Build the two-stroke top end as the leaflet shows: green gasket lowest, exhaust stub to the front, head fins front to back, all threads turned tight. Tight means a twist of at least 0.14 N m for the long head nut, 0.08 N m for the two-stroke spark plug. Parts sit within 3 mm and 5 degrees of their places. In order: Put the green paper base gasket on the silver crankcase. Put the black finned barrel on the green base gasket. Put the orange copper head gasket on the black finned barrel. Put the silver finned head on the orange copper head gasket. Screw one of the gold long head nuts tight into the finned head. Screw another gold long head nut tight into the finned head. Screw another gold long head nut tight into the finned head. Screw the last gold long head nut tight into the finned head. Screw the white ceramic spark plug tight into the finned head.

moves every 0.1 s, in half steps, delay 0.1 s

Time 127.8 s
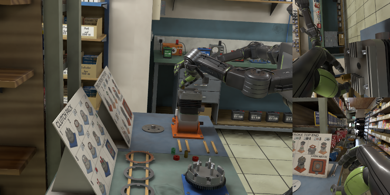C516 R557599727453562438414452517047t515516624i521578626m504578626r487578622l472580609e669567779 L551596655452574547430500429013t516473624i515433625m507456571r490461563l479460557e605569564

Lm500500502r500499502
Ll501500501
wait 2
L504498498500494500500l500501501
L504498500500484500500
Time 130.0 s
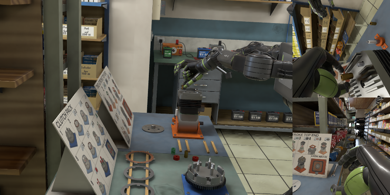C516 R557599727453562438414452517047t515516624i521578626m504578626r487578622l472580609e669567779 L551596656434574487518500402013t516473624i515433625m507456574r490460566l479461560e605554565

L502498498500486500500
L502496498500494502500
hold
Lt499498500i500502500
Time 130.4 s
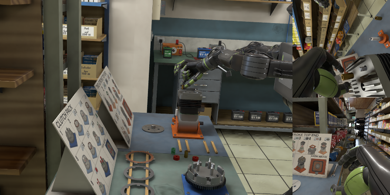C516 R557599727453562438414452517047t515516624i521578626m504578626r487578622l472580609e669567779 L551595656436574480530500405013t516473624i515433625m507456574r490460566l479461560e604554568

Lt499495500i500505500
hold
Lt500496500i500505500
Lt500496500i500505500
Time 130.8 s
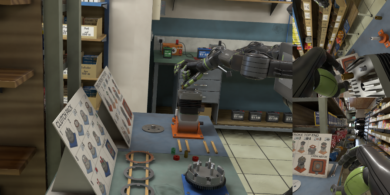C516 R557599727453562438414452517047t515516624i521578626m504578626r487578622l472580609e669567779 L551595656436574480530500405008t515470624i515437625m507456574r490460566l479461560e604554568

Lt500496500i500505500
Lt500496500i500501500
Lt501498499i501504499
Lt502482493i504520492m500500498r500500499l500499498
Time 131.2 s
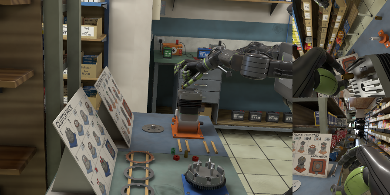C516 R557599727453562438414452517047t515516624i521578626m504578626r487578622l472580609e669567779 L551595656436574480530500405002t515466625i516440626m507456574r490460566l479461560e604554568

Lt504467484i507535482m500500497r500500497l501500497
Lt505460477i508541473m500500497l501500497
L504500496500512500500i508540474m500500497r500500497l501500497
L504500494500526500500m500500497r500500497
L504498492500534500500t506461478m500500497r500500497l500500498e510494474
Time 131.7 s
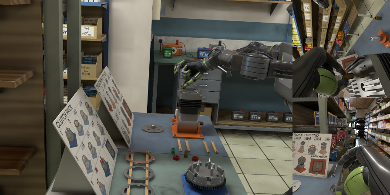C516 R557599727453562438414452517047t515516624i521578626m504578626r487578622l472580609e669567779 L551596656435574482527500404000t515463624i516442625m507456571r490460563l479461556e604554567

L504498492500536498500m500500497r500500497l500500498e512488472
L504498494500536498500
L504498494500536500500i509541474m500500497r499499497l500499498
L504500492500538500500
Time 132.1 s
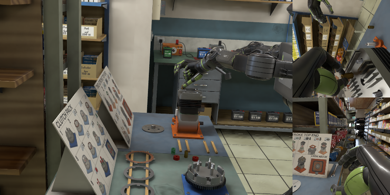C516 R556599727453562438414452517047t515516624i521578626m504578626r487578622l472580609e669567779 L551596655433574499501500400000t515463623i516442625m507456567r491460559l479461554e607553561

L502500492500538500500t505462478m500500497l500499498
L502498492500536500500
L502498492500536500500m500499498r500498499l500499499
L502498492500538500500e498536500
